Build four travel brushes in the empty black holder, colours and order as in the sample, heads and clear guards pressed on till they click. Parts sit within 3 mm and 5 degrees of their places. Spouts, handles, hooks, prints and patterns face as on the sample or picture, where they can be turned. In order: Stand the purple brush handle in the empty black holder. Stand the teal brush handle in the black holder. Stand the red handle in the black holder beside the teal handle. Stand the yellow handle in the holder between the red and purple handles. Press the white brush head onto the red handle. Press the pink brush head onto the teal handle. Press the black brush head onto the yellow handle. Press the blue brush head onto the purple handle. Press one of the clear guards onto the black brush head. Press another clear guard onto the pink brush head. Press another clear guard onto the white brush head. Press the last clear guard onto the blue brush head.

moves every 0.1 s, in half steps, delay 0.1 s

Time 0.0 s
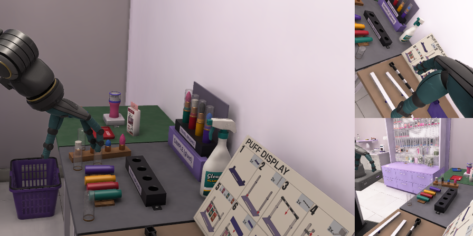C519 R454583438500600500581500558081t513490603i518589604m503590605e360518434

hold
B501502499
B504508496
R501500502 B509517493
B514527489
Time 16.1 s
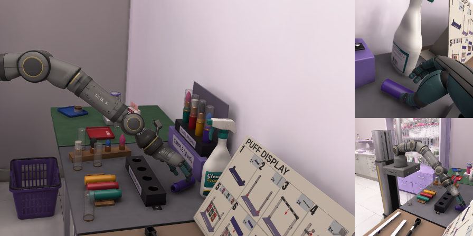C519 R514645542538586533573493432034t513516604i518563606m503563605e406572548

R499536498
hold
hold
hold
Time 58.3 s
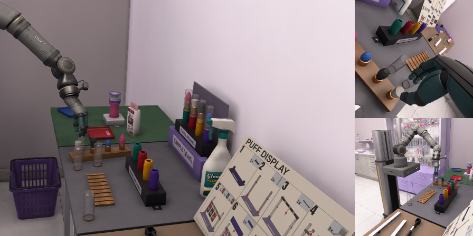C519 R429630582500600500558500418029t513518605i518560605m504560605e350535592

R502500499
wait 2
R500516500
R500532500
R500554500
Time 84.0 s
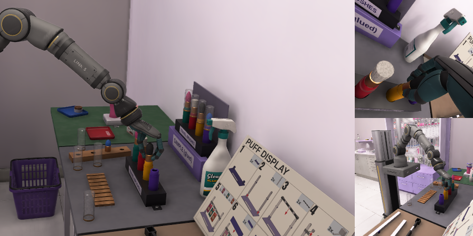C519 R489627539502600500599498484016t512525604i518552605m503554605e394542546

R500500500t501503500i500498500m500499500
R500498500t500499500i500501500m500501500
Rt500499500i500501500m500501500
Rt500498500i500502500m500502500
R500496500t500498500i500502500m500503500
R499482498t500495500i500506500m500505500
R499464498
R500440500m500503500
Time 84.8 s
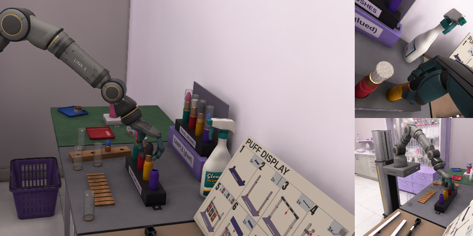C519 R489626539502600500599498484024t512521604i518557605m503558605e393541546

R500422500500498500500t501498500i500502500
R497402507500496500500
R491388513500492500500
R477384534500486500500
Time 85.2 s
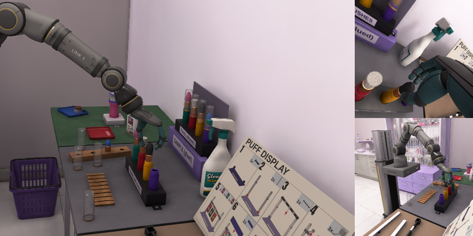C519 R489615539502600500599498485029t513518604i518560605m503560605e389536546

R460394556501480502500
R444424583499476503500
R433460602499474503500
R425498612499472503500
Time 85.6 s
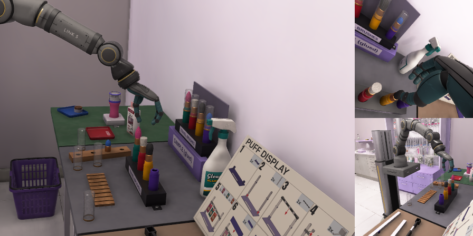C519 R483599548502600500600498495029t513518604i518560605m503560605e380528547

R424526615501472502500
R423546611501474502500
R425560609501476502500
R427570606498476501500
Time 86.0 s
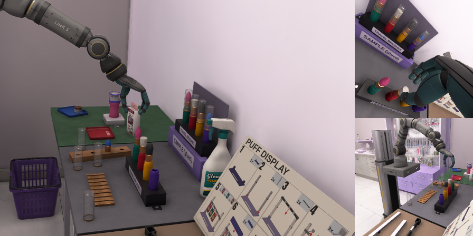C519 R471603565501600501600499509029t513518604i518560605m503560605e373524551

R430578602498476501500
R433582600499476503500
R435586596501476502500
R441586585501478502500
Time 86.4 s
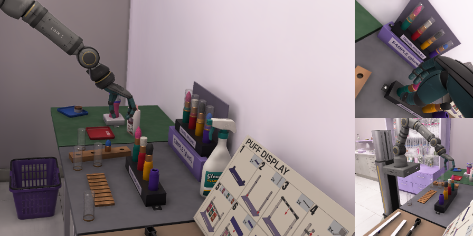C519 R460615581501600500598499521029t513518604i518560605m503560605e373524556

R448584574501478502500
R462568555501482502500
R475552535501486502500
R486532519500490500500
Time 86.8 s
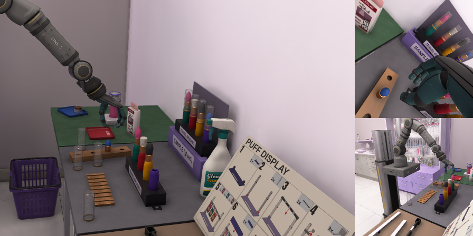C519 R453627592500600500595500532029t513518604i518560605m503560605e375527561

hold
hold
hold
hold
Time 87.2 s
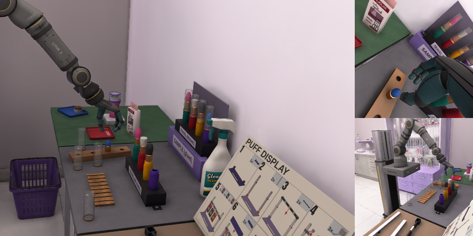C519 R451630594500600500594500535029t513518604i518560605m503560605e376528561

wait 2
R502514499
R502532499
R502554499
R502568499
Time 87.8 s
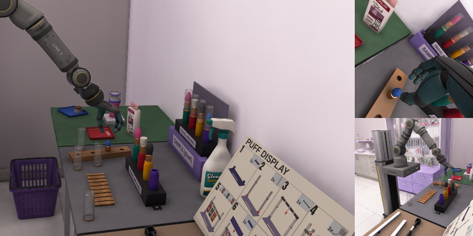C519 R452632594500600500594500535029t513518604i518560605m503560605e378529562

R500572500
R500566500
R500550500
R500534500
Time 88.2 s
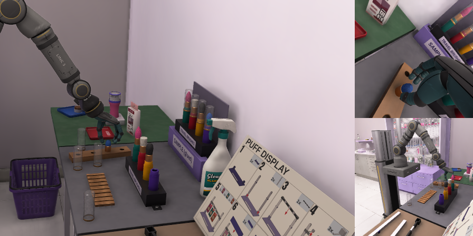C519 R452643594500600500594500535029t513518604i518560605m503560605e383535566

hold
hold
hold
hold
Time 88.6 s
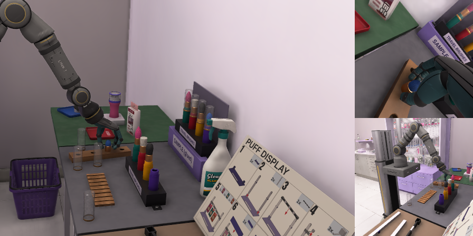C519 R452646594500600500594500535029t513518604i518560605m503560605e384536567

Rt500503500i500497500m500498500
Rt500505500i500495500m500496500
Rt500505500i500495500m500496500
Rt500505500i500495500m500496500
Rt500504500i500495500m500496500
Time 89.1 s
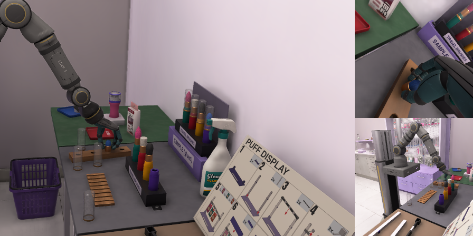C519 R452646594500600500594500535019t513523604i518555605m503556605e384536567

Rt500504500i500495500m500496500
Rt500499500i500498500m500496500
Rt500502499i500498499m501500500
Rt500508497i499495498m501499499
Rt501514496i499493498m500498499
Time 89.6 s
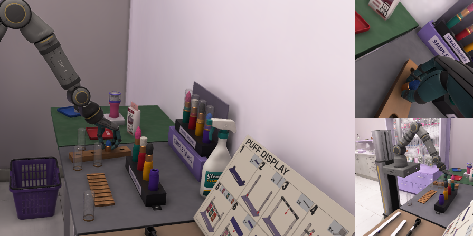C519 R452646594500600500594500535016t513523605i518552605m503553605e384536567

R501498497t501515496i499492497m500496498
R501482497t501513496i500491497
R502462496t501512497
R507432488500506500500t501508498i500494498m500497499
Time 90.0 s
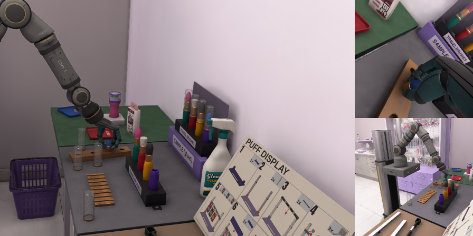C519 R452645594500600500594500535014t513526604i518551605m503553605e383535566

R514408477500510500500
R525392458500514500500
R537386439500516500500
R548390422500518500500
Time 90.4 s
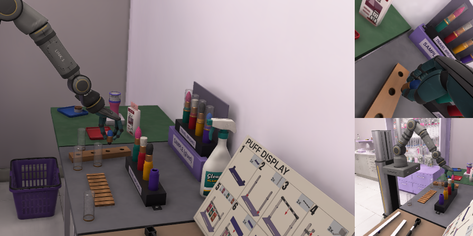C519 R454632591500600500595500531014t513525604i518551605m503553605e377528560

R554398411498520501500
R559406403500520500500
R562414396500520500500
R565422390499520498500
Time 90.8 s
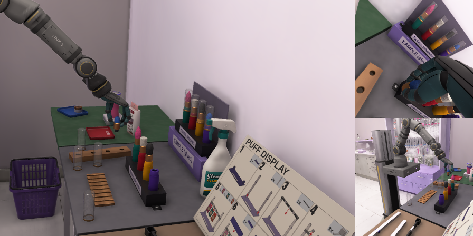C519 R462616577500600500598500521014t513525604i518551605m503553605e374525552

R568428388499520498500
R571438384499520498500
R571446381500520500500
R573458377500522500500
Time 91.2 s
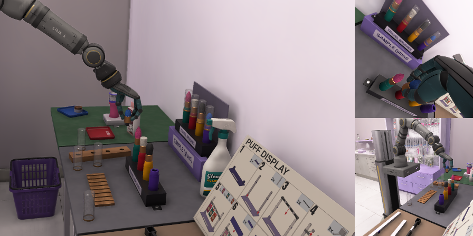C519 R472605560501600500599499510014t513525604i518551605m503553605e376525547

R573470377500522500500
R575490376499522498500
R573510377499524498500
R569542385499524498500
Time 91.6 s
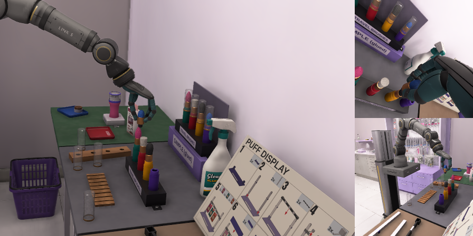C519 R483601541500600500600500499014t513525604i518551605m503553605e384531541

R561568399499522498500t501510497
R546592423499518498500t502511497i499493498m500496499
R532600449499514498500t502513496i499492497m500495498
R518588472499510498500
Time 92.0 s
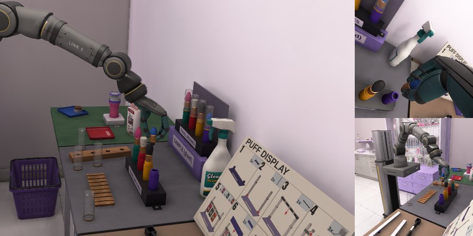C519 R492611526501600499599499487014t513526604i518551605m503553605e393541538

R507568486t501511497i500493498
R503540493499504498500t501509498i500494499m501497499
hold
hold
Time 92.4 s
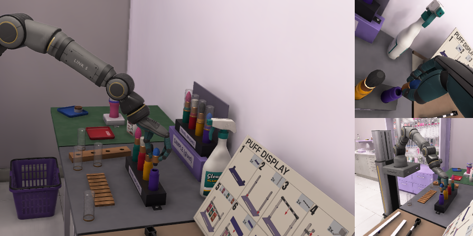C519 R494621523501600499599499484014t513525604i518551605m503553605e396545537

hold
hold
R498502501502500499500
R498504501503500498500
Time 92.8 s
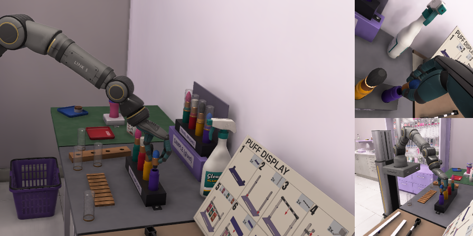C519 R494622523501600499599498483014t513525604i518551606m504553605e396545537

R498508501
R500512500503500498500
R500516500
R500518500
